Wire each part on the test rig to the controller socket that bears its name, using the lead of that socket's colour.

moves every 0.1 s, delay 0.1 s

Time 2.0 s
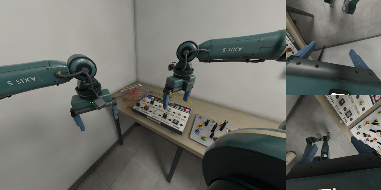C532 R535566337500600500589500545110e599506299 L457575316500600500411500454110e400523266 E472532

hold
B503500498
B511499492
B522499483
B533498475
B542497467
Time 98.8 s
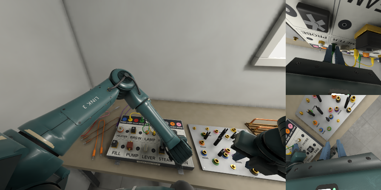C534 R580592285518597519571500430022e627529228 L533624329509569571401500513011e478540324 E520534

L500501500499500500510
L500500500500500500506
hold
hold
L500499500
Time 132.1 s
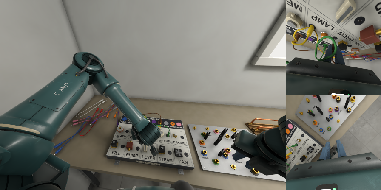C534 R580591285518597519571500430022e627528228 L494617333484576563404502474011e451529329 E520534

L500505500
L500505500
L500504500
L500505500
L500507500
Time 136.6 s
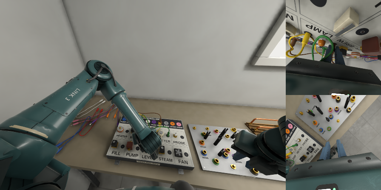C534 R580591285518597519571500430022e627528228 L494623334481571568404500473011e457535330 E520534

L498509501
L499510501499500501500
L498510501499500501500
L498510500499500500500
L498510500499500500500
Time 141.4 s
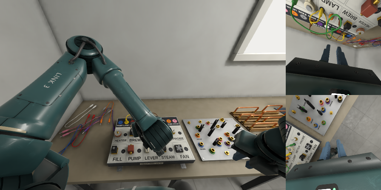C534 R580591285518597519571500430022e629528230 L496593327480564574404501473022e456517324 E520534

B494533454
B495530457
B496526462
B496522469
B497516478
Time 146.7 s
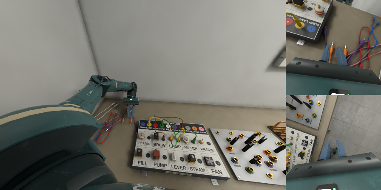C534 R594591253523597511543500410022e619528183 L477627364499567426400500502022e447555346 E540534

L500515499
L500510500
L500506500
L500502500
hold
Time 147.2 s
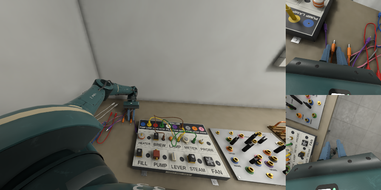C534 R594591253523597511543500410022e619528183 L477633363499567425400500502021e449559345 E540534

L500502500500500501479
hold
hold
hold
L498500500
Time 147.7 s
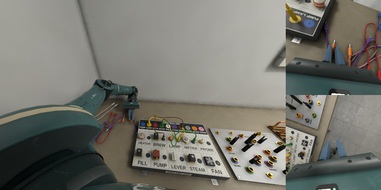C534 R594591253523597511543500410022e619528183 L477633363499566425400501502011e450560346 E540534

L498493500
L498485500
L499480500
L500481500
L500489500
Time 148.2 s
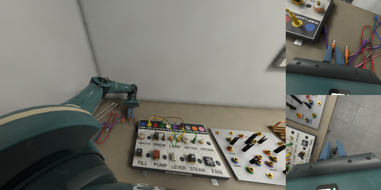C534 R594591253523597511543500410022e619528183 L477628363499567426400500502010e446556346 E540534

L500496500
hold
hold
L501492502502497501500
L503481505505493503500
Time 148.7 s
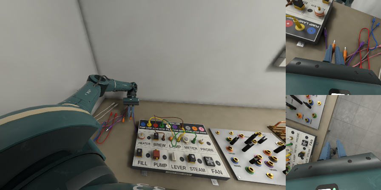C534 R594591253523597511543500410022e619528183 L477625363499567426400499501010e445554346 E540534

L505465509508488504500e480473499
L506453513510484506500
L507447515511481506500
L508445515511479506500
L508445515510478505500
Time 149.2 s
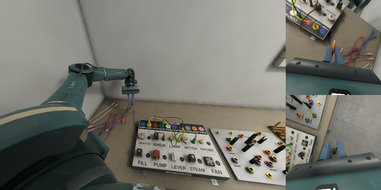C534 R594591253523597511543500410022e619528183 L480605369509578438403493477010e434541344 E540534

L508445516509477504500
L508446516508476503500e488480492
L508446516507476501500
L508447516506476500500
L508448517505475499500
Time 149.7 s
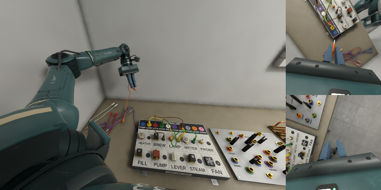C534 R594591253523597511543500410022e619528183 L484572378528588462426495433010e425530339 E540534

L509446517505474497500
L510445518504473496500
L510443518502472494500e503481496
L510441519501472492500e504478494
L510441519500472490500e505481495
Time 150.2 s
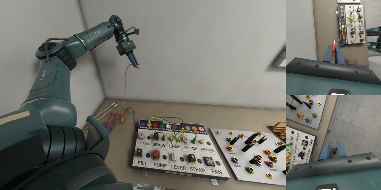C534 R594591253523597511543500410022e619528183 L489541388548587487468504405010e424522337 E540534

L510442519499472488500e507483496
L509445519498473487500
L508450517497476487500
L506463513498483490500
L504477509499489493500
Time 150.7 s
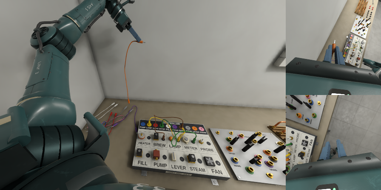C534 R594591253523597511543500410022e619528183 L494511398566574512516502401010e429512334 E540534

L503489505499494496500
hold
hold
hold
hold
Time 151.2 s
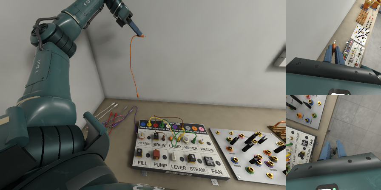C534 R594591253523597511543500410022e619528183 L495507400569571517524500403010e430510334 E540534

hold
hold
hold
hold
hold
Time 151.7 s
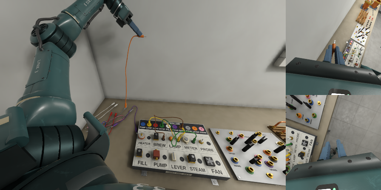C534 R594591253523597511543500410022e619528183 L495507400569571517524500403010e430510334 E540534

hold
hold
hold
hold
hold
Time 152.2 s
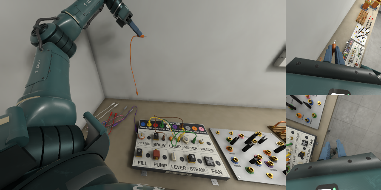C534 R594591253523597511543500410022e619528183 L495507400569571517524500403010e430510334 E540534

hold
hold
hold
hold
hold
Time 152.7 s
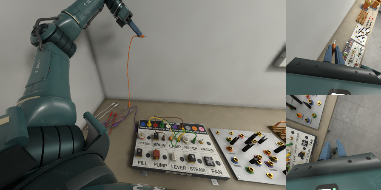C534 R594591253523597511543500410022e619528183 L495507400569571517524500403010e430510334 E540534

hold
hold
hold
hold
hold
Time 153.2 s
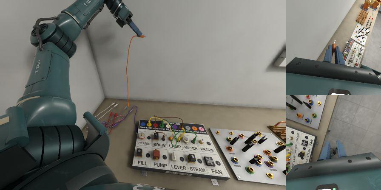C534 R594591253523597511543500410022e619528183 L495507400569571517524500403010e430510334 E540534

hold
hold
hold
hold
hold
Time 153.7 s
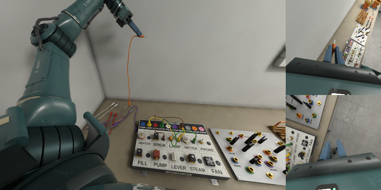C534 R594591253523597511543500410022e619528183 L495507400569571517524500403010e430510334 E540534

hold
hold
hold
hold
hold
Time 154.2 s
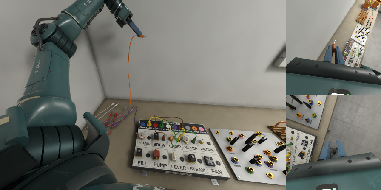C534 R594591253523597511543500410022e619528183 L495507400569571517524500403010e430510334 E540534

hold
hold
hold
hold
hold
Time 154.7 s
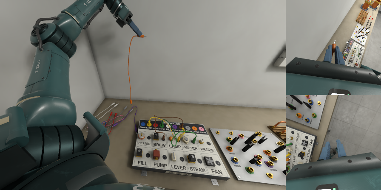C534 R594591253523597511543500410022e619528183 L495507400569571517524500403010e430510334 E540534

hold
hold
hold
hold
hold
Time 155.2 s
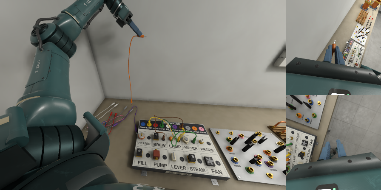C534 R594591253523597511543500410022e619528183 L495507400569571517524500403010e430510334 E540534

hold
hold
hold
hold
hold
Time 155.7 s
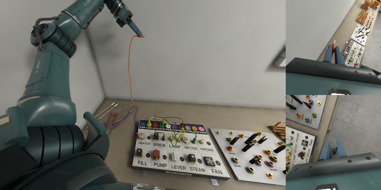C534 R594591253523597511543500410022e619528183 L495507400569571517524500403010e430510334 E540534

hold
hold
hold
hold
hold
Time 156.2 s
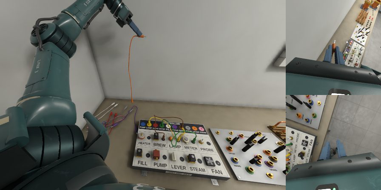C534 R594591253523597511543500410022e619528183 L495507400569571517524500403010e430510334 E540534

hold
hold
hold
hold
hold
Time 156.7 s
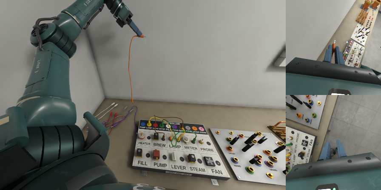C534 R594591253523597511543500410022e619528183 L495507400569571517524500403010e430510334 E540534

hold
hold
hold
L504501500
L508502500501499499500
L515504501501498498500
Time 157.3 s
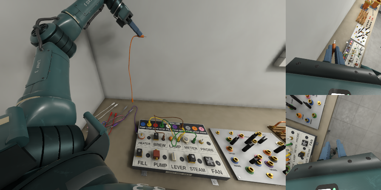C534 R594591253523597511543500410022e619528183 L496507400569571517524500403010e430510334 E540534

L520506502501497497500
L523507502501496497500
L524507502501496497500
L524507502501497497500
L524507501501497497500
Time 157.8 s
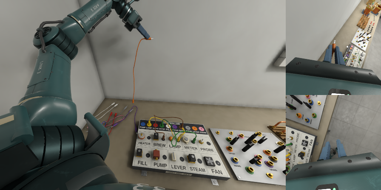C534 R594591253523597511543500410022e619528183 L507511400571567522529500404010e430512335 E540534

L524507501501497497500
L524507502501496497500
L524507502501496497500e505498501
L524508502501497497500
L523508502502497497500
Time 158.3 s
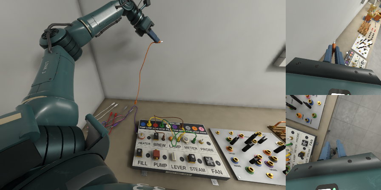C534 R594591253523597511543500410022e619528183 L520515401573563528535500407010e433513336 E540534

L522513502502497497500
L517522499502499499500
L513532495503502502500
L515539486507509509500
L520542475512517516500
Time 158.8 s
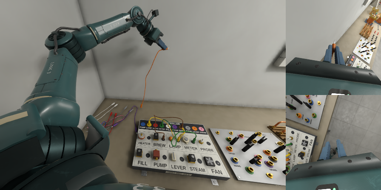C534 R594591253523597511543500410022e619528183 L530525401574560532537503407010e434515338 E540534

L526541466516523523500e517493502
L529539462519526527500e525487501
L531537460521528528500e532486501
L530538460520528528500e537487500
L529538461520527528500e542487497
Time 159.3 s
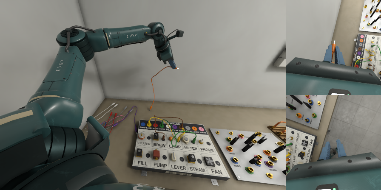C534 R594591253523597511543500410022e619528183 L544547383556579526487539409010e445512339 E540534

L529537462520528527500e547487494
L530536463520528527500
L530535463520527528500
L530535463520527528500
L531535464520528527500
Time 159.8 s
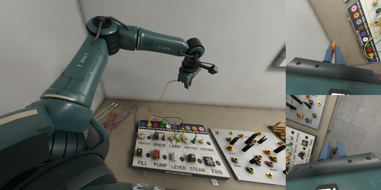C534 R594591253523597511543500410022e619528183 L561567362527589537425543450010e472506335 E540534

L531534465520528526500
L529535466519526525500
L523539473515520520500
L516544481511514514500e536528486
L507549490505507507500e522534498
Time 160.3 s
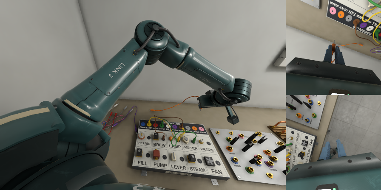C534 R594591253523597511543500410022e619528183 L575585345510581558401511501010e504511322 E540534

L500552496501502502500e511540508
L498547499e506536508
L499538500e503530506
L500525500e500522505
L499514500e500516504
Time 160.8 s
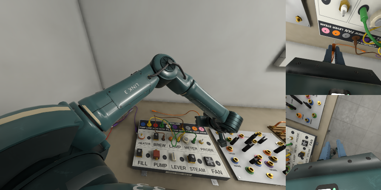C534 R594591253523597511543500410022e619528183 L577613341508577563401501511010e511531323 E540534

L499506500
hold
hold
hold
L501501500503500500500
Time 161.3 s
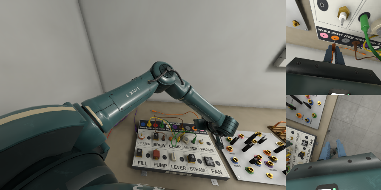C534 R594591253523597511543500410022e619528183 L577617341508577563401501511010e511535324 E540534

L501502500505500499500
L501503500505501499500
L500504500503500500500e501508500
L499505500502500500500e499512503
L499504501e497509504
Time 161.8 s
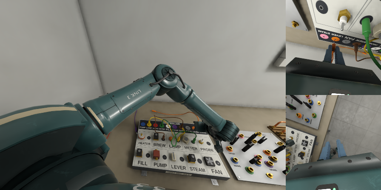C534 R594591253523597511543500410022e619528183 L577618341509573568401501511010e513536323 E540534

L500504500
L500505500
L500506500
L500507500
hold
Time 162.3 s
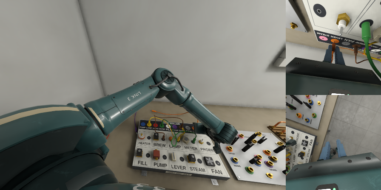C534 R594591253523597511543500410022e619528183 L577620341509572568401501511010e512540324 E540534

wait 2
L500504500
L500506500
L500508500
L500509500
L500508500
